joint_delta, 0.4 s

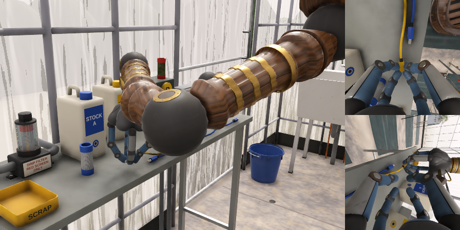R joints 32 63 -98 111 70 -29 35, 577 236 95, 9 89 -44, 74 24 63, 38, tips 0 -29 179, 29 0 179, 0 29 179, -29 0 179. L joints 77 73 -93 121 70 -92 90, 573 398 43, 9 0 -100, -67 -74 -6, 11, tips 0 17 178, 19 -4 177, 2 -14 177, -12 2 177. Torso joints 304. Base. Camera -87 1067 462, 57 -77 -29, -80 -60 2

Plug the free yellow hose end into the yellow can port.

R478495506487483500515501t500500500i500500500m500500501r500500500 L594473466609359582515489t500480488i476514485m494523485r520492486 T499 B500500500
